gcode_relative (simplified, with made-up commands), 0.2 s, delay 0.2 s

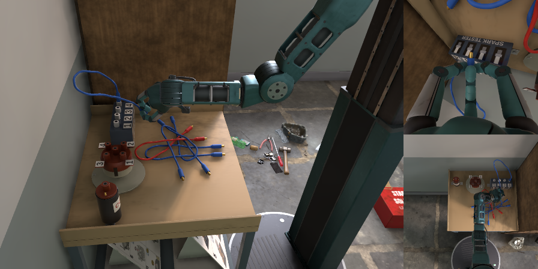R 563 -256 112, 50 -54 -68, 72 69 -2, 10, tips 0 -14 154, 11 6 148, 12 -7 130. Base. Camera 659 632 705, -26 -74 -62, -96 29 5

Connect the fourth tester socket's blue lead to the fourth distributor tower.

G91 G1 X24.2 Y34.3 Z15.0 A0.8 B-6.4 C1.2 S6.8
